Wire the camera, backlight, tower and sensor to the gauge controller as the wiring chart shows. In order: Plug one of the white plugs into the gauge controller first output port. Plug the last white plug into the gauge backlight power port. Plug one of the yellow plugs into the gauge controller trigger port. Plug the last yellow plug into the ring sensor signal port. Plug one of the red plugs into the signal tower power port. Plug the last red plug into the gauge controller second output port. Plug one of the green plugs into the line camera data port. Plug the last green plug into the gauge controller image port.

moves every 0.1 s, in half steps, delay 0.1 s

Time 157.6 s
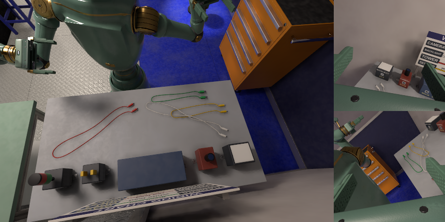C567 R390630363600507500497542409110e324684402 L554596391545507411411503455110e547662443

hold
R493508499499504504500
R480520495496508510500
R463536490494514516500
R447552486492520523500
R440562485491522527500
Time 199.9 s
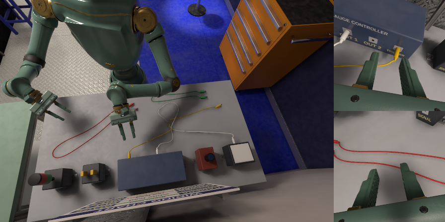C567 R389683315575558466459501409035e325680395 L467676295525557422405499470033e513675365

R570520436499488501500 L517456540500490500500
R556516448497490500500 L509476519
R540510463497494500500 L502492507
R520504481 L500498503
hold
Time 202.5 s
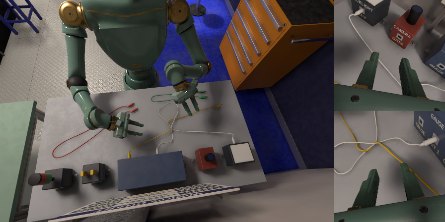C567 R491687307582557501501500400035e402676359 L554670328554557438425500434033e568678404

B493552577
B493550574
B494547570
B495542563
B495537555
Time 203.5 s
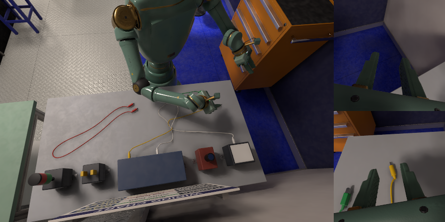C567 R577687345575558531539500408035e474676360 L627670389573557462454499411033e611678464

hold
hold
hold
hold
hold
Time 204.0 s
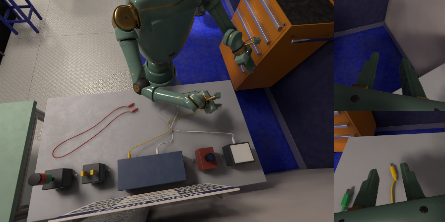C567 R576687345576557532539500408035e474676360 L627670388573557462455499411033e611678464

R507538501
R513570501
R509554502
R501518501
hold
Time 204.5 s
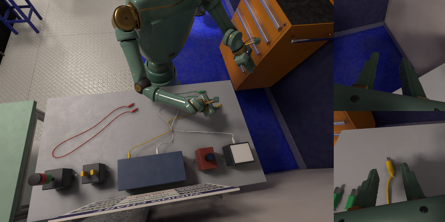C567 R578697345576557532539500408035e475678363 L627670388573557462454499411033e611678464

hold
hold
R500498500
R512510508
R532530519500504500500
R542542522500506500500
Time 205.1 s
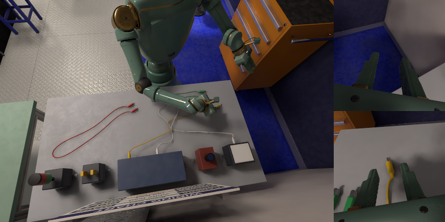C567 R581700347576557531538500407035e477679365 L627670388573557462454499411033e611678464

R535544518
R520536511
R507526504
R501516501
hold
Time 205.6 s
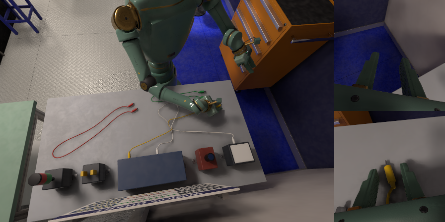C567 R586709349576557530536500407035e482681368 L627670388573557462454499411033e611678464

hold
hold
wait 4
R503504503
R506510505
R503508506500500500497
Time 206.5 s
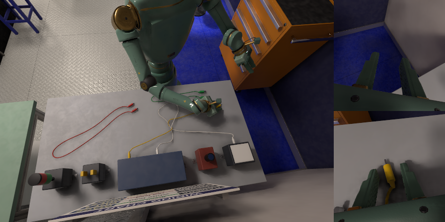C567 R586709349577557530536500407035e482681369 L627669388573557462454499411033e611678464

hold
R503510506
hold
hold
hold
hold
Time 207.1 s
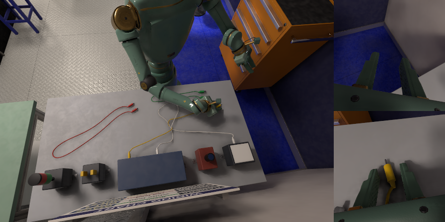C567 R586709349577557530536500407032e482681369 L627670388573557462454499411033e611678464

hold
R504502504
R504496504499500501468
Re506502505
R501496501
hold
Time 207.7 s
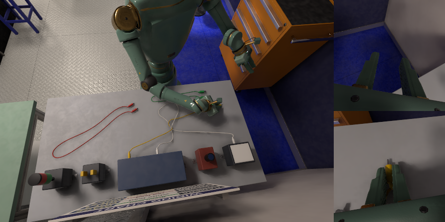C567 R587709350576557530536500407011e483681369 L627670388573557462455499411033e611678464

R500498500
hold
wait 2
R499484501500502503500
R496466499500502506500
R480450487500504511500
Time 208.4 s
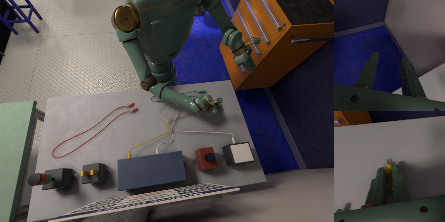C567 R587706350576558529535501406011e482680368 L627670388573557462454499411033e611678464

R458442472503506517500
R433452457502508521500
R416468447500510524500
R406478440498514528500e446470458
R401482439498518531500e445470463
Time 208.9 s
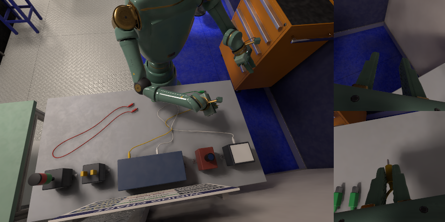C567 R571695340566571524527507404011e471672357 L627670388573557462454499411033e611678464

R397486440496522531500e439468466
R394490443491522530500e435468470
R395492446488524527500
R392496449487526523500
R391498450487526520500
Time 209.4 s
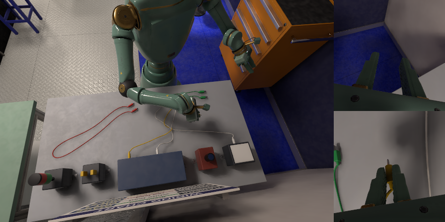C567 R544692325549587506504504400011e452665350 L627670388573557462454499411033e611678464

R391500453487524518500
R391502456485526513500e411474502
R391502459483526509500
R389504460485526505500
R391506462485528502500
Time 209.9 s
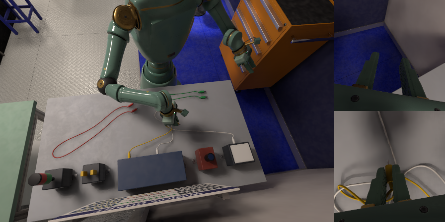C567 R514692313537591483480489403011e428659352 L627670388573557462454499411033e611678464

R392506460486530498500
R395506460486532495500
R399506461486534492500
R405506461484534491500
R412506460484534488500e439480542
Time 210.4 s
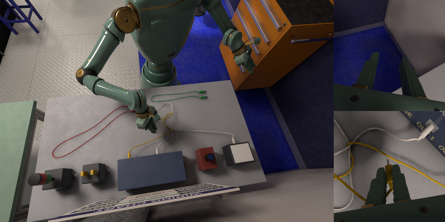C567 R486693303532586460452478415011e406654363 L627670388573557462454499411033e611678464

R419504458487534485500
R423504459489532482500
R424504462491532481500
R424504465491532481500e466478531
R424502468492532479500e470494535
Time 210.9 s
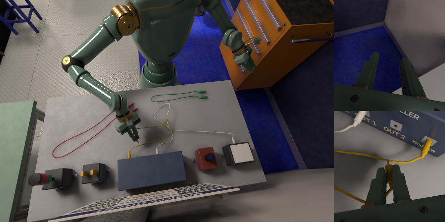C567 R465695292530576442426480436011e394647373 L627670388573557462454499411033e611678464

R420502472493532478500e475518545
R414502478492532479500e479542555
R406500484491532481500
R400498487491532481500
R396492491491532483500
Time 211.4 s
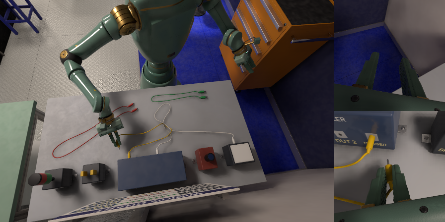C567 R443695286526565428408493461011e389657387 L627670388573557462454499411033e611678464

R396494491491532486500
R423508475491526492500
R457522455494518497500
R485524454499510499500
R500518465499504499500
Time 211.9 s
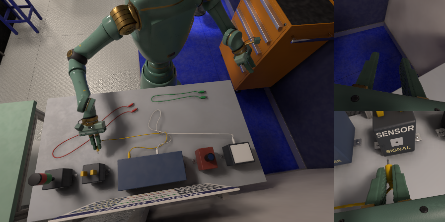C567 R423696278514558420401500483011e391664390 L627670388573557462454499411033e611679464

R505510483
R503502494499500501500
R501500501
hold
hold
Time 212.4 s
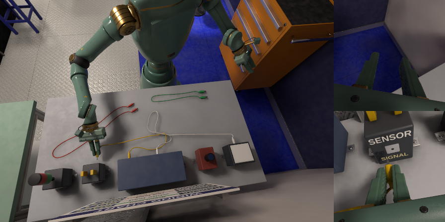C567 R423698275513557419401500484011e393665388 L627670388573557462454499411033e611678464

R491494486
R484490477
R487492482
hold
hold
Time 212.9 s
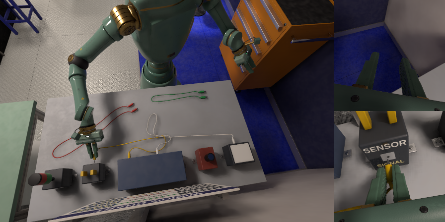C567 R421697271513557419401500484011e393663385 L627670388573557462454499411033e611678464

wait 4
R501500501
hold
hold
hold
R498500496
R498502490
